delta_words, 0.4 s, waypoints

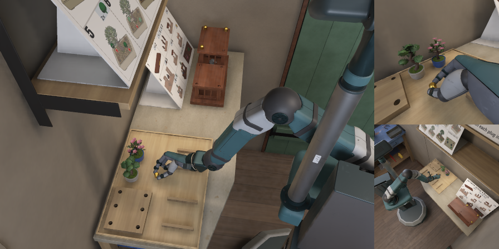R -112 1111 673, -66 65 -37, -49 0 87, 4, tips 15 34 124, 16 62 125, 7 44 65. Base. Camera 2010, 0 77 63, 100 0 0

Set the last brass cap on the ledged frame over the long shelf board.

R right 40 up 34 away 75 cw 7 close 4t501513496i502488496m500501498 B500500500
